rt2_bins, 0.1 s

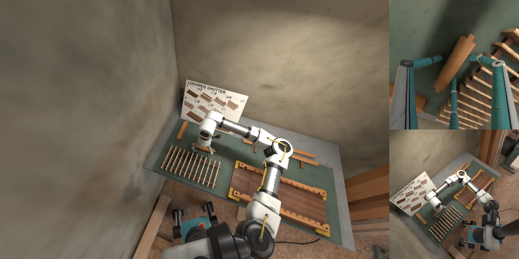R 553 -136 30, 0 0 -100, -86 51 0, 69, tips 0 -41 200, 36 20 200, -36 20 200. Base. Camera 230 6 915, 48 -12 -87, -21 -98 2

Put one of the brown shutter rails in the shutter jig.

0 128 128 128 128 128 128 189 128 134 128 122 125 128 134 125 128 128 128 128
